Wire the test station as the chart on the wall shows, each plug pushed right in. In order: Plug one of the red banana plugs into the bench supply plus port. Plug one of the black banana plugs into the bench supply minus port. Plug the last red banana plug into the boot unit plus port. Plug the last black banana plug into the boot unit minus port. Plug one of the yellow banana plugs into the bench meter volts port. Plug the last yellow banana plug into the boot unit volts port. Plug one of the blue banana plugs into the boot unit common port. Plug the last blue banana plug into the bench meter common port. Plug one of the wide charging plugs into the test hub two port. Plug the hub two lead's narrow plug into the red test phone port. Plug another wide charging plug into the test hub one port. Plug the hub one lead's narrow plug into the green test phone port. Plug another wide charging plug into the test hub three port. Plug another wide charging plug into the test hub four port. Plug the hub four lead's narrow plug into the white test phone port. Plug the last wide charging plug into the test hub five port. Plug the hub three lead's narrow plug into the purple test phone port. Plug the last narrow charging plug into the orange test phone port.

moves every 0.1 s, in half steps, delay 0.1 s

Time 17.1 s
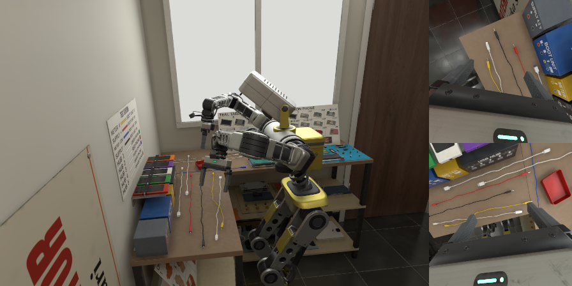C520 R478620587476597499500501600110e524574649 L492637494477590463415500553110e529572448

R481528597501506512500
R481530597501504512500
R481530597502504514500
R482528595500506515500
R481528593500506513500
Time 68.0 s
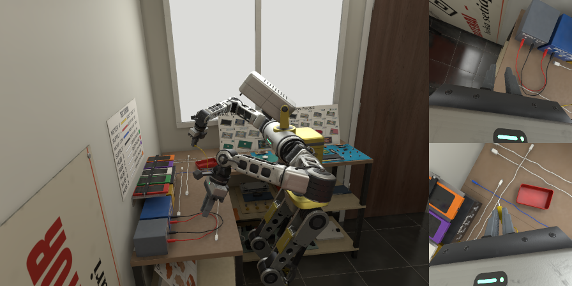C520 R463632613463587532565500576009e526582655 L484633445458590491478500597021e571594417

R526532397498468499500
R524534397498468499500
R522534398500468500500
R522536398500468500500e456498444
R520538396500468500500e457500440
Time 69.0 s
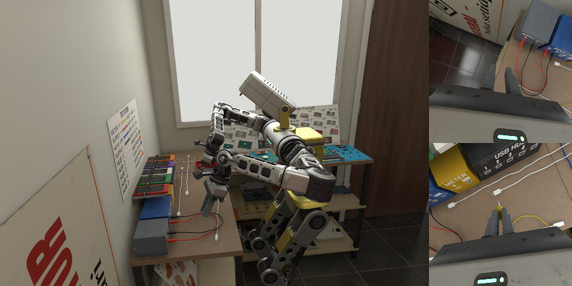C520 R473652558453588506513500599009e505583626 L484633445458590491478500597021e571594417

R468552411498478501500
R453554424498482501500e480538437
R442552436498486501500e485536442
R433546449500490500500e490538451
R431538462501492502500e493536456
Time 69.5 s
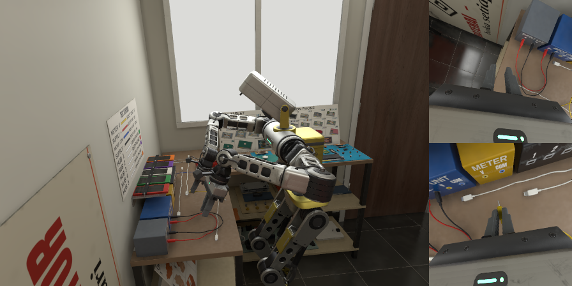C520 R462666537453588498496500600009e499593607 L484633445458590491478500597021e571594417

R436528479e497526470
R445518491498498501500
R466508499
hold
R498500501501500502500
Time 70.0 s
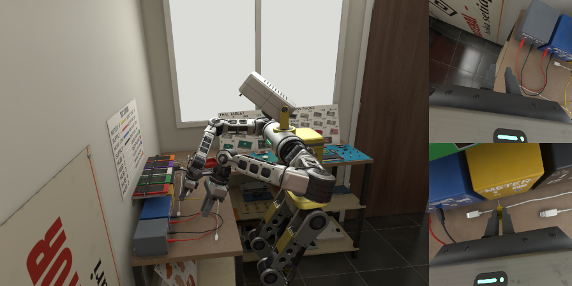C520 R449672533452588496492500600009e498600599 L484633445458590491478500597021e570594417

hold
hold
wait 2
R494498502
R488498501
R485498500
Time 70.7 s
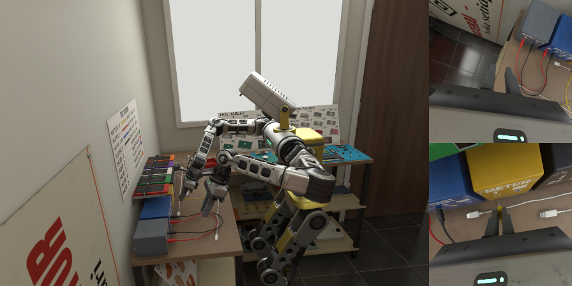C520 R449672533452588496492500600009e498600599 L484633445458590491478500597021e570594417

R487500498
R480500497
R477500499
R471498500
R470498498
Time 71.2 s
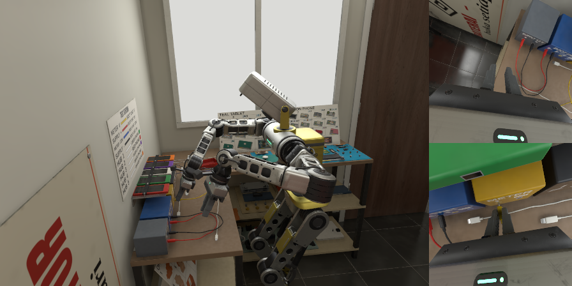C520 R445671532453588497492500600009e498601598 L484633445458590491478500597021e570594417

R471500500
R481500499
R490500501
R496500501
R498498501
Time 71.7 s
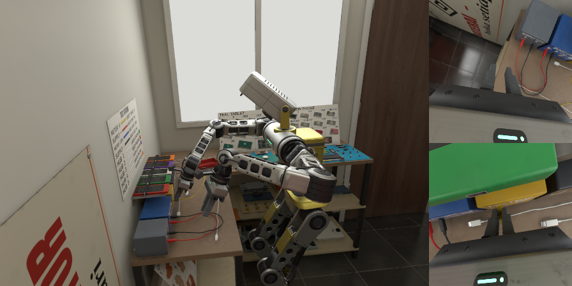C520 R443671532453588497492500600009e498602597 L484633445458590491478500597021e571594417

R498498501
hold
hold
hold
hold
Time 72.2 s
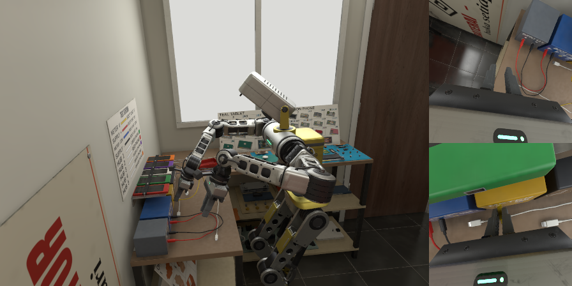C520 R443672532452588496492500600009e497602597 L484633445458590491478500597021e570594417

hold
hold
hold
hold
hold
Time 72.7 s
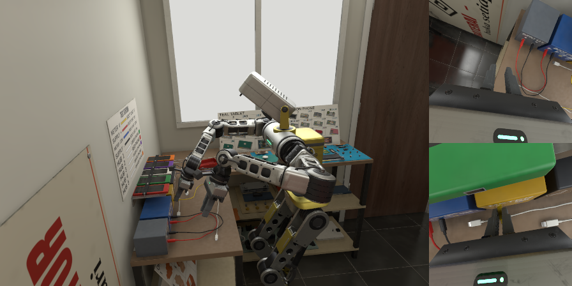C520 R443672532452588496492500600009e497602597 L484633445458590491478500597021e570594417

hold
hold
R498498501500500500512
hold
hold
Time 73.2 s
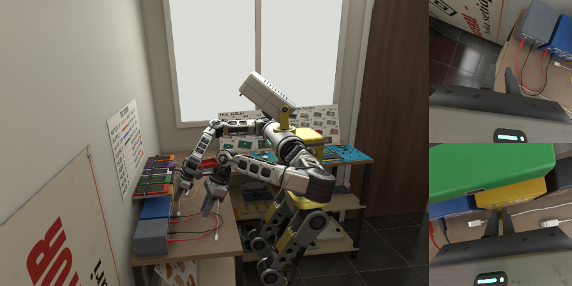C520 R443671532452588496492500600020e497602597 L484633445458590491478500597021e570594417

R513488500
R526470503e501468512
R537462504500490500500e502466529
R545470505499480498500e503472539
R545482505501470498500
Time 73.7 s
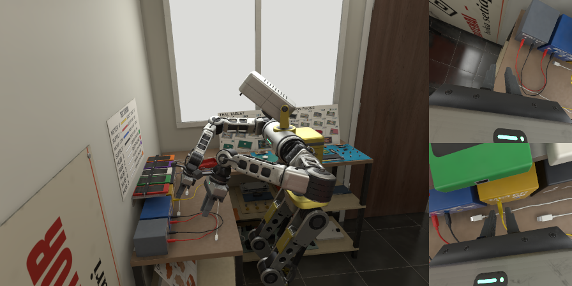C520 R447666533452588495490500599021e498597600 L484633445458590491478500597021e571594417

R542490507501466498500
R539494505501464498500
R537496506501464498500
R537496506501464496500
R539496505501464496500
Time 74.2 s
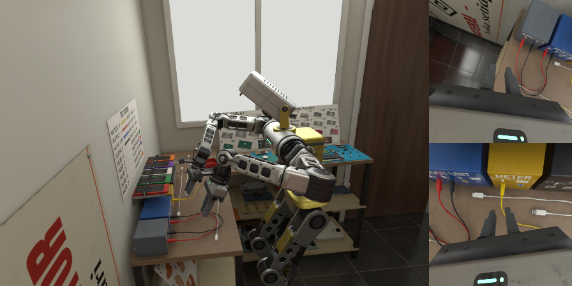C520 R459663535457589482460499592021e499594612 L484633445458590491478500597021e571594417

R539496505501464498500e508494535
R539498505501464498500e508490529
R540500507501464498500
R540500507501464498500
R540498507501464498500
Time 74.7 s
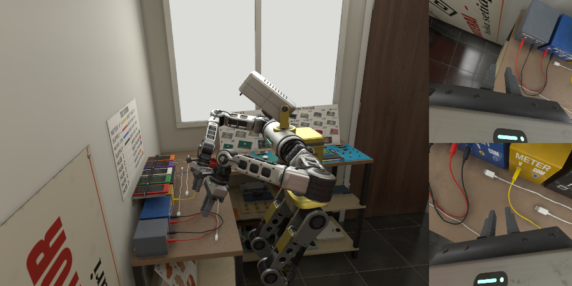C520 R469662536468590470432500573021e501592620 L484633445458590491478500597021e571594417

R540498507501464498500
R540498507501464498500
R540498507502464499500
R540500507502464499500
R542500507501464498500e506498515
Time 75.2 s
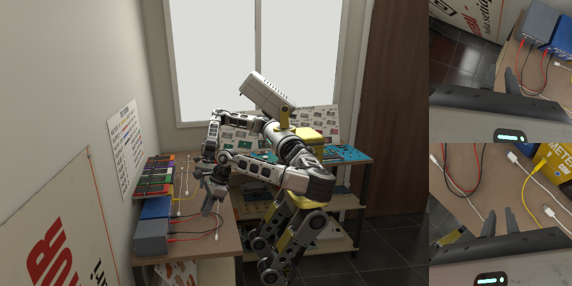C520 R480661538480591463411500547021e503593628 L484633445458590491478500597021e571594417

R540498507501464498500
R540498509504464499500
R540500509504464499500
R542500509502464499500
R540516507502466499500
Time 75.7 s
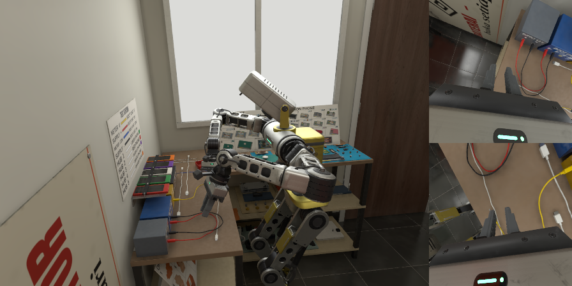C520 R491661540494592460401500514021e505593631 L484633445458590491478500597021e571594417

R535536506502468499500
R523548506502478499500
R511550503e496520493
R502534501 Le502500499
hold
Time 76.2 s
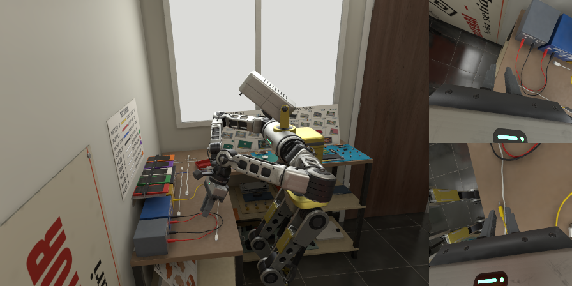C520 R498670542503592461400500492021e504599632 L484633445458590491478500597021e571594417

hold
R500502500
hold
hold
R501514498500494500497
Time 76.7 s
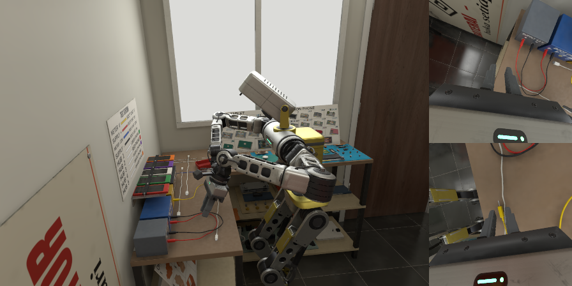C520 R498672542503592461400500492021e504599631 L484633445458590491478500597021e571594417

R501530498500490500500
R501536498500492500500
R499530498
R500518500
hold
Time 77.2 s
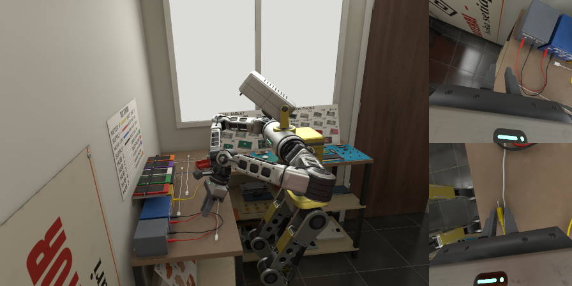C520 R498679541505592461401500487018e503603630 L484633445458590491478500597021e571594417

hold
R500500500500500500482
hold
hold
hold
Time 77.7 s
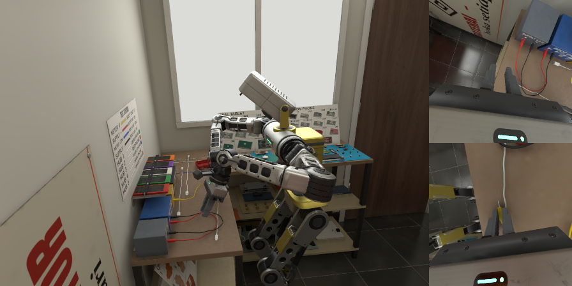C520 R498679541505592461401500487009e503603630 L484633445458590491478500597021e571594417

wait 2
R497498520
R495494541
R494486550
R492474544500502500500
R489454518500510500500
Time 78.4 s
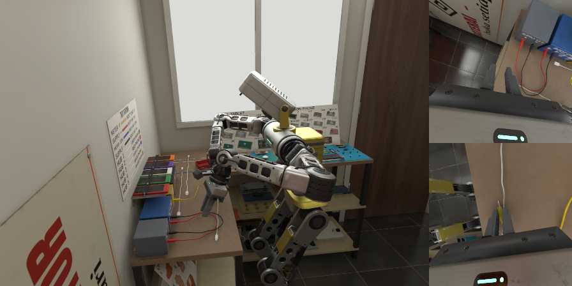C520 R497677550505592461401500487009e506603636 L484633445458590491478500597021e571594417

R483442491500520500500
R477458471500528500500
R472484462500534500500e481478464
R470500463500538500500
R470502463500538500500
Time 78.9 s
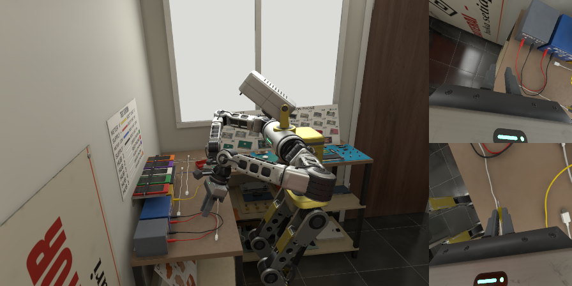C520 R492668545496592461401500510009e506597636 L484633445458590491478500597021e571593417

R472502462500538500500
R470498463500538500500
R471498465500538500500
R471500465501538502500
R471500465501540502500
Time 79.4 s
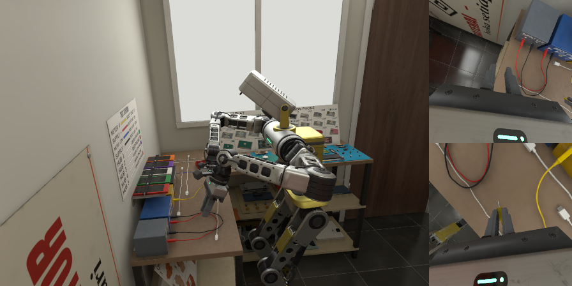C520 R484668535483592465410500544009e502596624 L484633445458590491478500597021e571593417

R471500465498540501500e489494449
R471500465500538500500
R471498465500538500500
R473498464500538500500
R473500466500538500500
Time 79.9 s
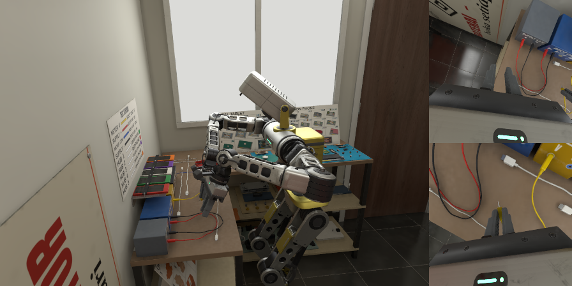C520 R476668526472592474432500573009e499595610 L484633445458590491478500597021e571594417

R471500467501538502500
R471500465501538502500
R473500464498538501500
R473500466498538501500
R471500467500536500500e508502435
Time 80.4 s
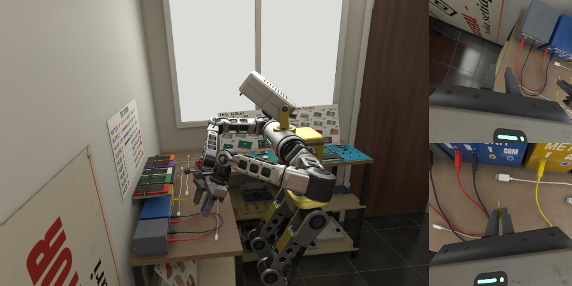C520 R469668516464592485462500592009e498597595 L484633445458590491478500597021e571594417

R467500466501536502500e511504432
R453504468501534502500
R439510470500528500500
R438514481500518500500
R447512490
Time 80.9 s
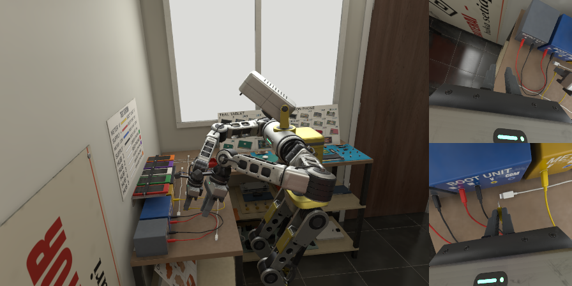C520 R456669508462592497491500600009e501601577 L484633445458590491478500597021e571593417

R468506497499500502500
hold
hold
R500500500
R498500501
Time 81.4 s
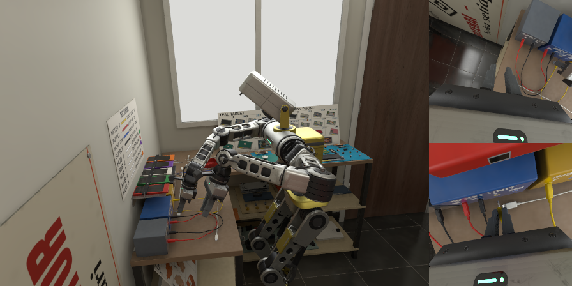C520 R451671507461592497492500600009e503605572 L484633445458590491478500597021e571593417

R494502500
R489502499
R487500500
R485500500
R481500499
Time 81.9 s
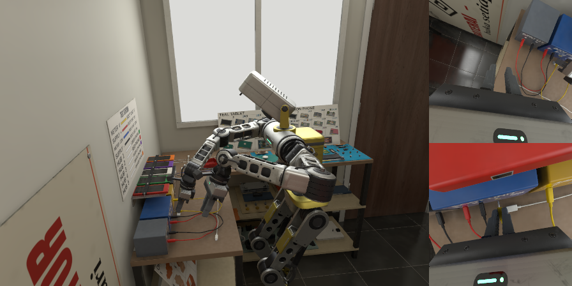C520 R449671507461592497492500600009e503606571 L484633445458590491478500597021e571593417

R476500497
R472500498
R470500498
R474500497
R477500499
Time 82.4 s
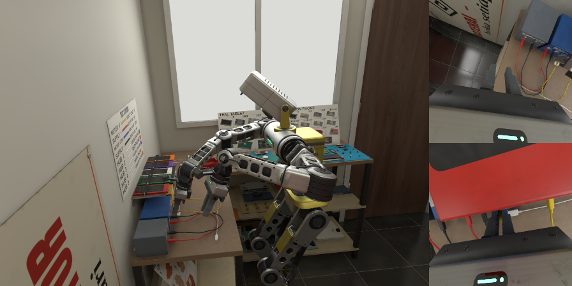C520 R446671507464593498493499600009e506608566 L485632445458590491478500597021e571593417

R485500498
R492500500
R494500500
hold
hold
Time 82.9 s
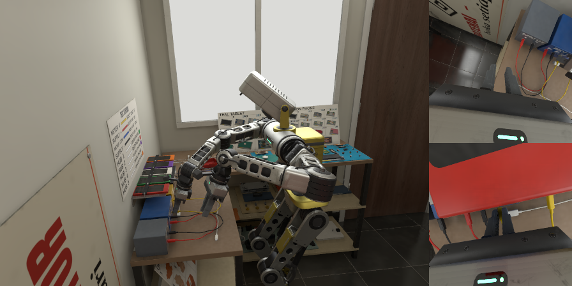C520 R446671507462592498492499600009e505608568 L484633445458590491478500597021e571593417

R494500500498500507500
R494502500498500509500
R492500500498500509500
R487500500498500509500
R485500498
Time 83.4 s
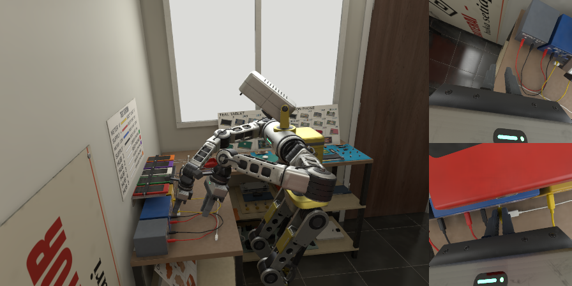C520 R446671507458591497493500600009e504607569 L484633445458590491478500597021e571593417

R481500499
hold
hold
R496500499
R500500500e496490509
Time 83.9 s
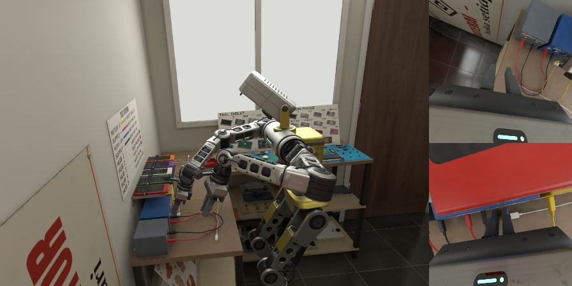C520 R445671507457590497493500600009e505608569 L484633445458590491478500597021e571593417

R502500501e496488507 Le502500499
hold
hold
hold
R502500499500500500512
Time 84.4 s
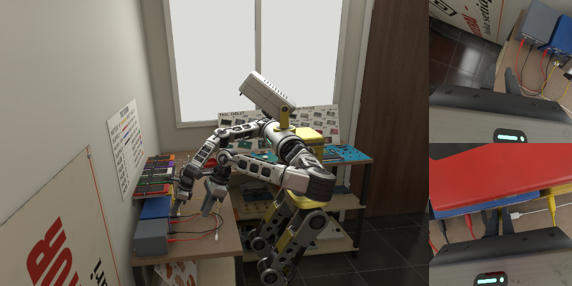C520 R445671507456590496492500600009e504606570 L484633445458590491478500597021e571593417

hold
hold
hold
R502496501
R515480502
R529466506500498500500
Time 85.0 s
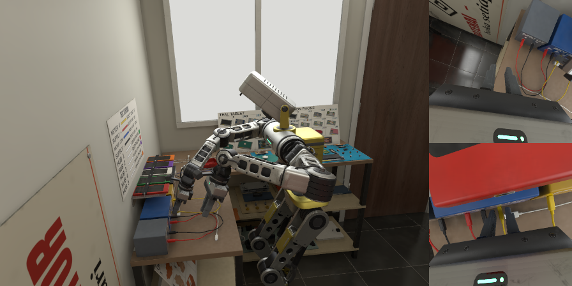C520 R446671507456590496492500600021e504606570 L484633445458590491478500597021e571593417

R540464524501488502500
R549474546502476499500
R550484563500468500500
R549494567500464500500e487466606
R549498569500462500500
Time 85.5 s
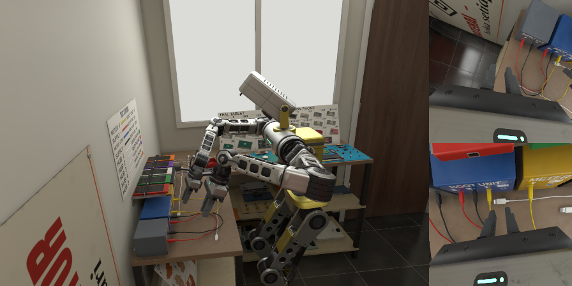C520 R457663517456589488474500597021e499596588 L484633445458590491478500597021e571593417

R549498569501460498500
R547498569501460498500
R547500569500462500500
R549500569500462500500
R549500567500462500500e528488590
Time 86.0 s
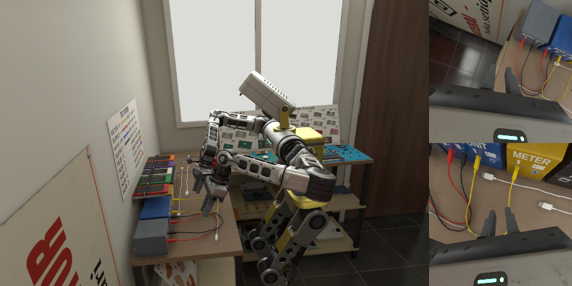C520 R470663535463589473442500581021e500592615 L484633445458590491478500597021e571593417

R549498567500462500500e535492590
R549498569499462498500e541500590
R549500569499462498500e546504587
R549500569500462500500e553502580
R549500569500462500500
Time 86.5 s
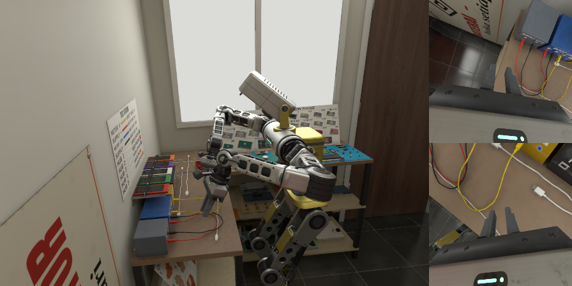C520 R483662554474589462417500556021e510591640 L484633445458590491478500597021e571593417

R549498569500462500500
R549498569500462500500
R549500569502462499500
R549500569502462499500
R549500569499462498500
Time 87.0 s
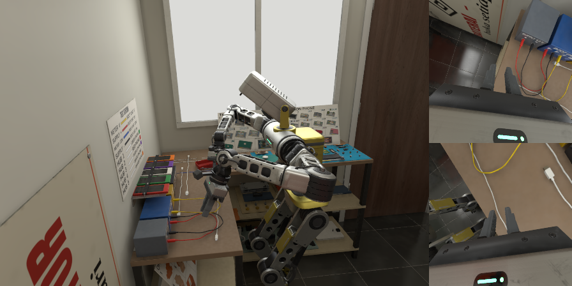C520 R497662572488589455403499524021e528594660 L484633445458590491478500597021e571593417

R549500569499460498500
R550500571500460500500
R550498571500462500500
R550498571500462500500
R550500571500460500500
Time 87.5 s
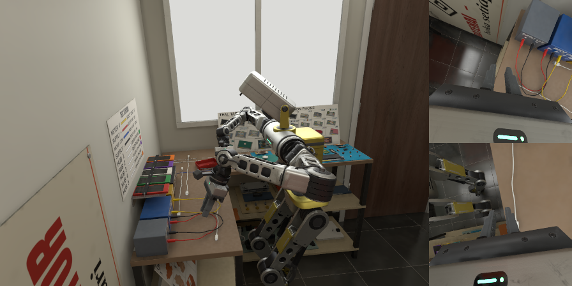C520 R510661591505588453401499489021e550602672 L484633445458590491478500597021e571593417

R550500571501460498500
R549500573501462498500
R549498573500462500500
R549500573500462500500e560526499
R549500573502460499500e551524497
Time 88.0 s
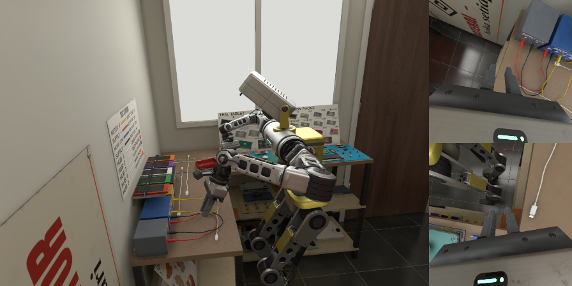C520 R523661610520588457411499455021e569608675 L484633445458590491478500597021e571593417

R547500574502460499500e546524495
R546500572501462498500
R540502565501462498500
R535504554504462499500
R524508541504462499500
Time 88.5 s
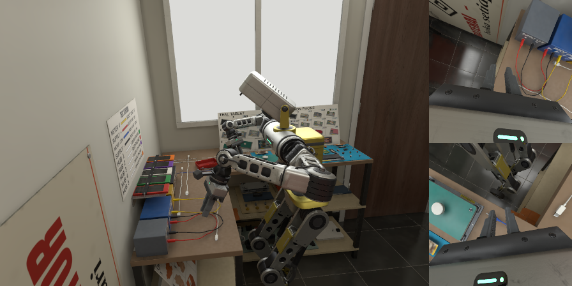C520 R535661628535588466432499427021e582614674 L484633445458590491478500597021e571593417

R516512527502462499500e488480503
R509516516502460499500e476480505
R504518507500460500500
R499518504500462500500
R501520504500464500500
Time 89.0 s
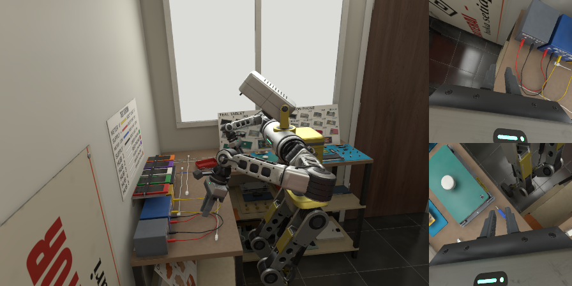C520 R539665633544588481462499407021e580611675 L484633445458590491478500597021e571593417

R501518502500464500500
R501518502500462500500
R499518504502462499500
R499518504500464500500
R501514502500472500500
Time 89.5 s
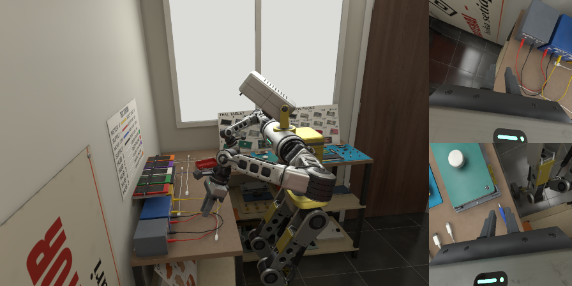C520 R539670634548588498496500400021e571608675 L484633445458590491478500597021e571593417

R500510500501480502500
R500506500501490502500
R500502500500496500500
hold
hold
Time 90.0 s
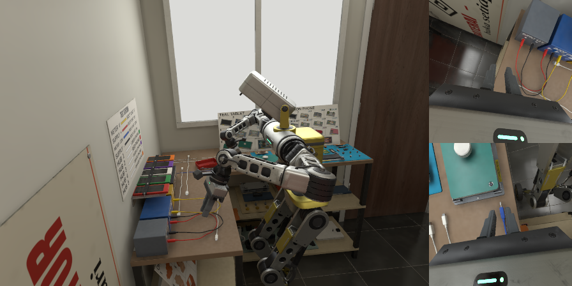C520 R539672634548588504509500400021e568607675 L484633445458590491478500597021e571593417

R500514500500508500500
R499530498500514500500
R499538498500510500500
R499534498500504500500
R500520500
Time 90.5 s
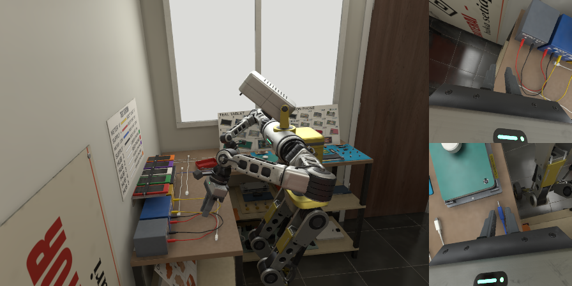C520 R539678633548588501503500400021e566607675 L484633445458590491478500597021e571593417

R500508500
hold
R500500500500500500479
hold
hold
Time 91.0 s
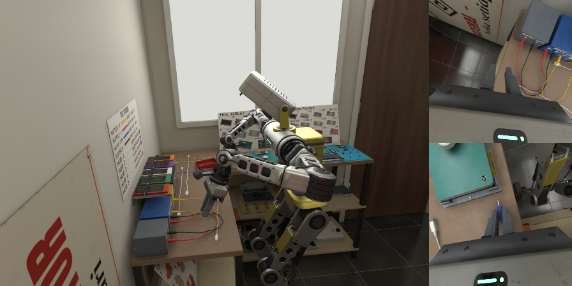C520 R539680633548588501502500400009e565607675 L484633445458590491478500597021e571593417

hold
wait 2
R500478500500504500500
R500460500500510500500
R499462498500520500500 L500500500
R499476498500530500500
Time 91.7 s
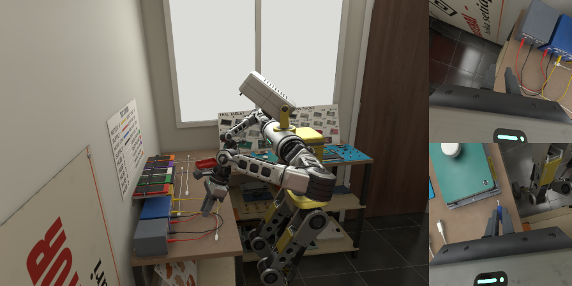C520 R539674633548588499497500400009e568607675 L484633445458590491478500597021e571593417

R499482498500536500500e533512499
R501484498500538500500e535514498
R501484496500538500500e535512498
R499484496500538500500e532510497
R497484497499538498500
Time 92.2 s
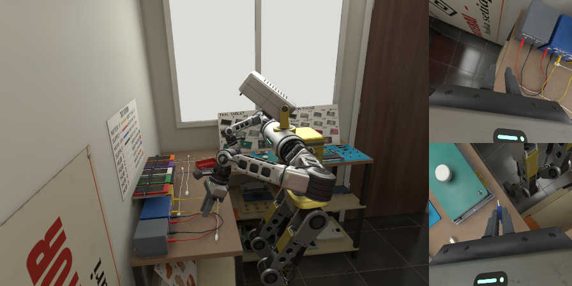C520 R539669633544588483464500407009e577610675 L484633445458590491478500597021e571593417

R499482498499538498500
R497480497500538500500
R493476490500538500500
R481460470500536500500
R469442453500534500500
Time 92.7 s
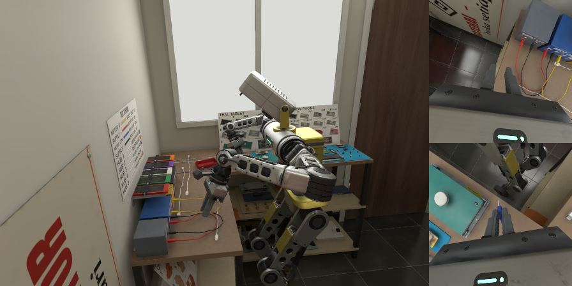C520 R537664631536588468433500425009e585612674 L484633445458590491478500597021e571593417

R463430438500532500500
R461428430499530498500
R461428424499528498500
R462430419500528500500
R465434416498528501500
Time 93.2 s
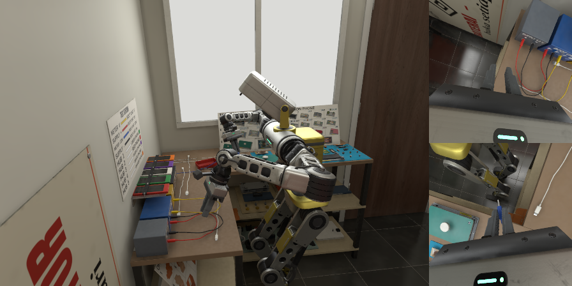C520 R527645613526588460415500447009e574609675 L484633445458590491478500597021e571593417

R467438416498530501500
R470440413498530501500
R471444408500528500500
R474448405499528498500e419442474
R476450403498528501500
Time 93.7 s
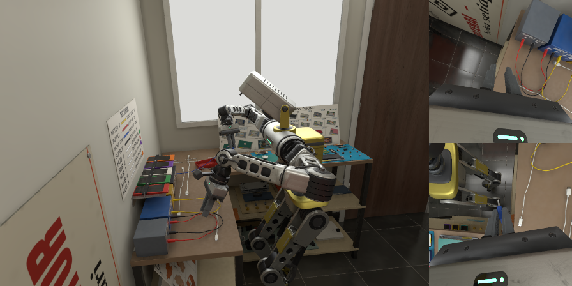C520 R519629589514588455404500470009e553599673 L484633445458590491478500597021e571593417

R480452402498528501500
R481458401498528501500
R483462399500528500500
R484464396500526500500e434428425
R488468395498526501500e447424418
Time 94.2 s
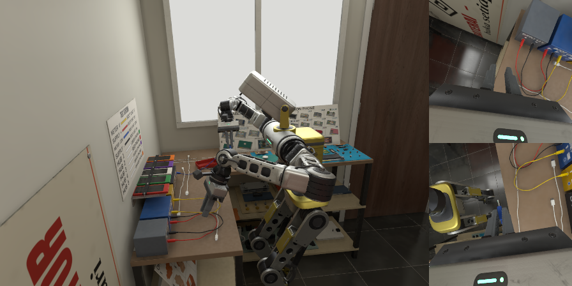C520 R515617562503588453400500495009e532582660 L484633445458590490478500597021e571593417

R490470395498526501500e455428411
R490472395498524501500e464430404
R489474393498524501500
R489476393499526502500
R487478393501528502500
